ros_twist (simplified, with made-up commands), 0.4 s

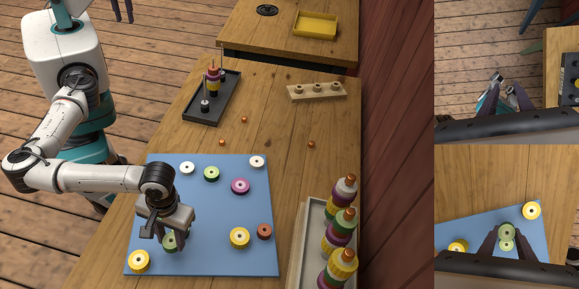R 141 -687 70, 0 -1 -100, -67 74 -1, 44. L 283 193 240, 1 0 -100, 79 -62 1, 40. Base. Camera 76 -1103 870, 29 62 -73, 91 -42 0

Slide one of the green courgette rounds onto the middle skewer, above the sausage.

right_twist: {linear: {x: 0.124, y: 0.185, z: 0.040}, angular: {x: 0.01, y: -0.01, z: 0.26}}
right_gripper: {position: 0.041}
left_twist: {linear: {x: 0.000, y: 0.000, z: 0.000}, angular: {x: 0.00, y: 0.00, z: 0.00}}
left_gripper: {position: 0.040}
cmd_vel: {linear: {x: 0.000, y: 0.000}, angular: {z: 0.000}}
